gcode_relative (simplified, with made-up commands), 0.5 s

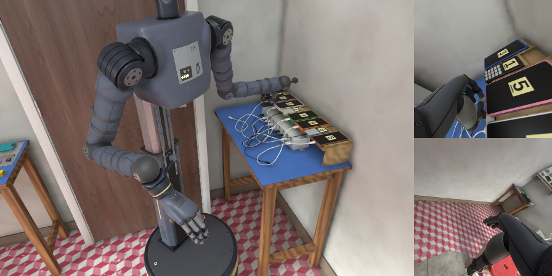R 339 -302 169, 0 0 -100, 99 17 0, 96, tips 15 -12 123, 21 106 124, 4 106 125, -13 107 122, -28 104 102. L 76 685 104, -14 11 -98, 91 -38 -17, 0, tips 11 -39 105, 18 -57 108, 7 -45 63, -10 -43 56, -22 -42 51. Base. Camera 752 -673 830, -55 64 -54, 78 62 -5

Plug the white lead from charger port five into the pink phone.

T2 G91 G1 X-9.6 Y-12.4 Z-0.1 A0.3 B-0.1 C-1.1 S0.0
T2 M100 (thumb) -10.5 26.0 18.1
T2 M100 (index) -7.4 -27.1 21.7
M100 (base) 0.1 0.0 -0.1
